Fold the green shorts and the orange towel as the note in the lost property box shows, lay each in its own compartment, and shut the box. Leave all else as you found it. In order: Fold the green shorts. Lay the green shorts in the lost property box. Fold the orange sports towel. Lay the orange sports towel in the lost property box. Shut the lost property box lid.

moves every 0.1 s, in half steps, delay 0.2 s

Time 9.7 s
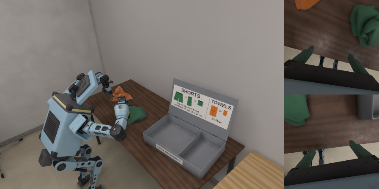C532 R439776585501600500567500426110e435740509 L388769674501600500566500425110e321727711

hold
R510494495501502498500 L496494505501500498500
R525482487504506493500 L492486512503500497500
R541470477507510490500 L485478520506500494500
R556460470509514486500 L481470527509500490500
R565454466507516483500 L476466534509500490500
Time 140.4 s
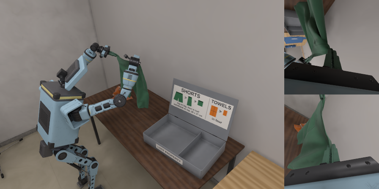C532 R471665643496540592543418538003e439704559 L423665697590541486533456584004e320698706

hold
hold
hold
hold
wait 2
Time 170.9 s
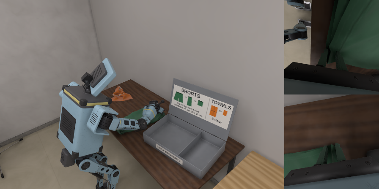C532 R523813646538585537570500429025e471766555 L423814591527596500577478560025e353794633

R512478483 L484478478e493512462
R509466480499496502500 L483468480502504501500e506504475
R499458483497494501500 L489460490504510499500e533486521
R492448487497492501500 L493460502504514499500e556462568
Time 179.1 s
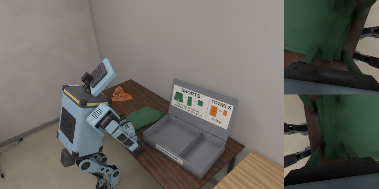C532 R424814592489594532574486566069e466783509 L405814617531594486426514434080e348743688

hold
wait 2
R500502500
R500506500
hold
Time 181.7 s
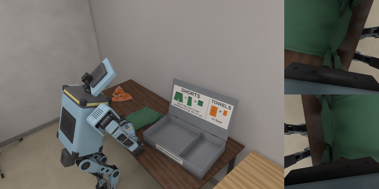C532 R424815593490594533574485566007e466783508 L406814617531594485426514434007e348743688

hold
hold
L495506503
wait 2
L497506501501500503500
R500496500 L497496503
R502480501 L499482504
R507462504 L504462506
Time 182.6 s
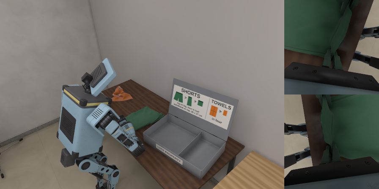C532 R424815592490594532574486566006e466783509 L405813617531594486426514434007e348743688

R512444508 L510444507
R515436513 L513438511
R517438514 L515438513
R518442516e523476539 L518440514e506450508
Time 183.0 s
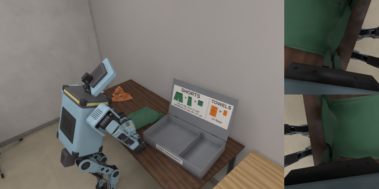C532 R426804594489594532574486566006e469781514 L407803619531594486426514434006e349736690

R521444519e537462541 L522444517e504450508
R526444523497500501500e552444542 L525444521497500501500e500454506
R530446524e553438538 L528446524e498458506
R535448528497500501500e538448531 L531446529497500501500
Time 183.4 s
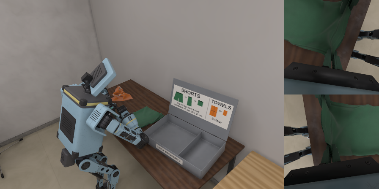C532 R431791598489594531574487566006e477773523 L412790622530594485426513434006e349726692

R536452531e535448528 L534450530499500504500
R538456533499500502500e533446523 L538456533
R541462534e523458520 L538464533499500502500
R543466537499500502500 L539466536
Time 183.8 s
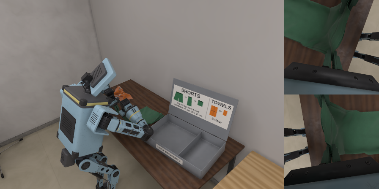C532 R439780605488595530574488566006e485761530 L419779629528595484426511434006e350718692

R544470539 L540470538
R546472540 L544472539
R547474542 L548476541
R549478543 L547478542
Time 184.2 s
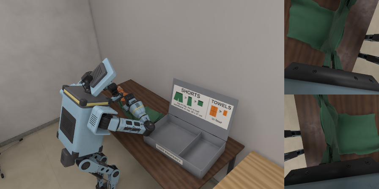C532 R448773613487595530574490566006e487755534 L428772637528595484426511434006e351714692

R551484544 L547484544
R551490544 L547490544e521494494
R551494544501502498500 L547496542e521496494
R551502544503502497500 L549502543503500497500e523502493
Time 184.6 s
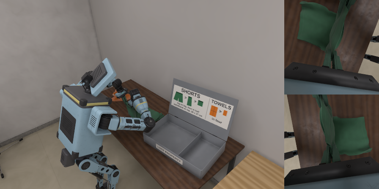C532 R459770623486595530574490567006e488750539 L439769646528595484426510434006e355713691

R551508544504500495500 L549510543e523506493
R551516544504500495500 L549516543503500497500
R553518544504500495500 L549518545504500495500
R551520544504500495500 L547520544506498496500
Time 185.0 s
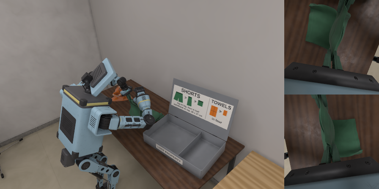C532 R471771633489594531574487566006e488748544 L450770655530594485426513434006e361715689

R548524541506500496500 L543524541506498496500
R546528540506500496500 L542528539506500496500
R545532537504502493500 L542530539506500494500
R545536537504502493500 L541536536506500494500e525516487
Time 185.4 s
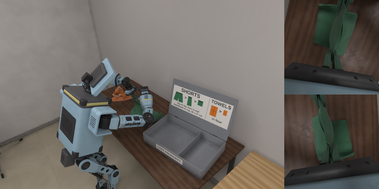C532 R481776642491594534573483566006e486747549 L460775664533594488426517434006e367719686

R543540537506500494500 L537542535506500496500e526518485
R541546534506500494500 L536548532506500496500e526526483
R538552531504500493500 L534552532506500494500e526530483
R535554528504500493500 L531554529
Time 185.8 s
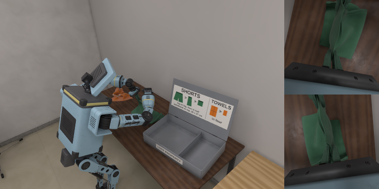C532 R490785650495593537573478565006e483748553 L469784672536593491427522435006e373723683

R532554525504502495500 L526554525504498495500
R529556522506502496500 L523556520506498496500
R526560519 L521560519506500496500
R520556515504500495500 L517556514
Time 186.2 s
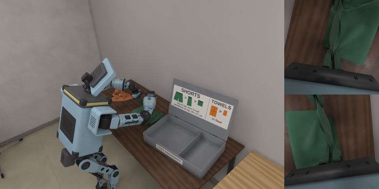C532 R497797656498592540572474564006e479750558 L475796677539592493428526436006e378731678

R515544511 L511544510503500497500
R511528506 L506526506
R504512501 L501512503
hold
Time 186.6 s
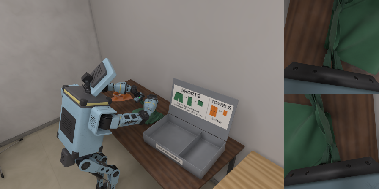C532 R501806658499591541571471564006e476752562 L478806679541591495428529436006e381737675

hold
hold
hold
R497510495 L494508498
R492518491 L492518493
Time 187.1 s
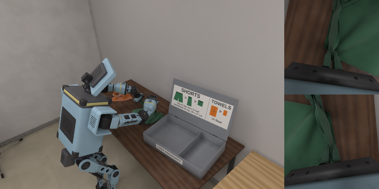C532 R501807658500591542571471564006e475752562 L478806679541591495429529436006e381737675

R490522491 L489522490
R492518491 L490520493e494502504
R494512494 L493514496
hold
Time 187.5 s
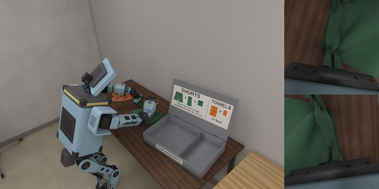C532 R499811656500591542571471564006e475755560 L476810678542591495429529436006e380738675

hold
hold
R500502500500500500524 L498504499500500500524
hold
L499502502
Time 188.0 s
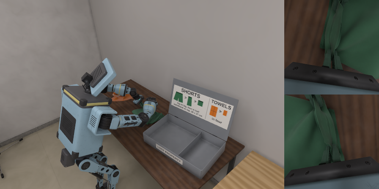C532 R498811656500591542571471564011e476755559 L476810677542591495429529436008e379738676

hold
hold
hold
hold
hold
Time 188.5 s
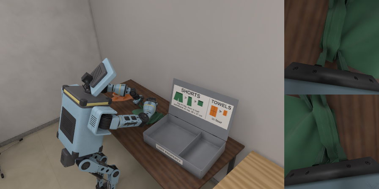C532 R498811656500591542571471564030e476755559 L476810678542591495429529436030e379738676

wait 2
R508498507501500496500 L508500507503500499500
R518498514504500493500 L517498514506500496500
R524494523509500492500 L523494520509500492500
R526492523509500490500 L526490523510500489500
R521486519510500489500 L523486520510500489500
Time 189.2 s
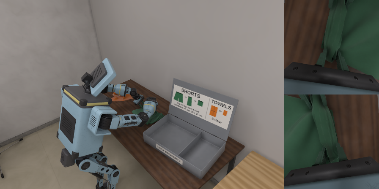C532 R501811658503590544570467563030e475754561 L478810680544590498430533437030e381739674

R517484514509500490500 L516486516509500490500
R513480511507500492500 L511480512507500492500
R512474508507500492500 L506474513506500494500
R509466505507500492500 L506466513507500492500
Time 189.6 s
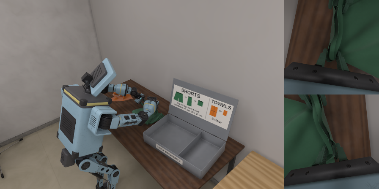C532 R505808662509586550568458561030e475753561 L483807683550586504432542440030e381738675

R508464501506500494500 L504462508507500492500
R506468500506500496500 L500468506
R504476499503500497500 L500476506503500497500e493480508
R502486501 L501488503
